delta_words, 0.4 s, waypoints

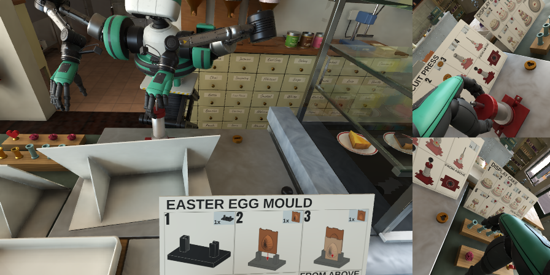R -473 432 767, 0 100 0, -17 0 -99, 96, tips 15 -12 123, 21 106 124, 4 106 125, -13 107 122, -28 104 102. L -152 418 698, 1 100 4, 36 -4 93, 48, tips 14 -16 124, 23 -79 125, 7 -78 125, -10 -43 56, -22 -42 51. Base. Camera 607, 3 60 80, 100 -5 0

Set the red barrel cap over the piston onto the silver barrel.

R left 1 down 1 tipaway 0 L left 3 down 1 away 1 tipaway 1 cw 47 close 15t503475495i500514498m500512498r500500500l500500500 B500500500
